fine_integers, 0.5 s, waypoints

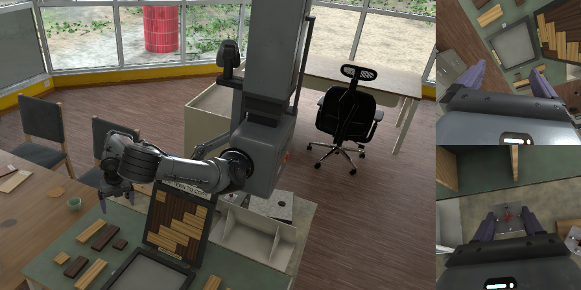R 406 -145 102, 0 59 -81, 100 0 0, 58. L 429 347 473, 0 0 -100, -60 -80 0, 94. Base. Camera -271 1109 1413, 31 -77 -55, -91 -41 5
40570,-14452,10176,-18620,-18577,-6109,5750,42946,34676,47263,29791,-9952,18,9400,0,0,0

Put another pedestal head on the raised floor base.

40527,-14585,10212,-18647,-18576,-6107,4751,42915,34603,47215,29790,-9949,19,9400,-4172,-8704,1414
